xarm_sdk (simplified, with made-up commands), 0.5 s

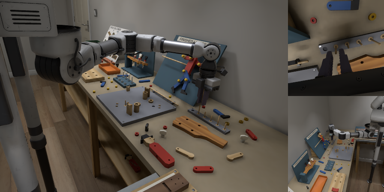R 797 -36 74, 1 0 -100, 12 -99 0, 16. Base. Camera 222 -591 440, 41 81 -43, 90 -43 5
arm.set_servo_cartesian([797.1, -35.7, 74.5, 180.0, -0.4, 7.1])
arm.set_gripper_position(127)
base.move(0.0, 0.0, 0.0)

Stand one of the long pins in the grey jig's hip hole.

arm.set_servo_cartesian([796.9, -34.2, 45.3, 179.7, 0.0, 7.0])
base.move(-0.1, 0.2, 0.0)
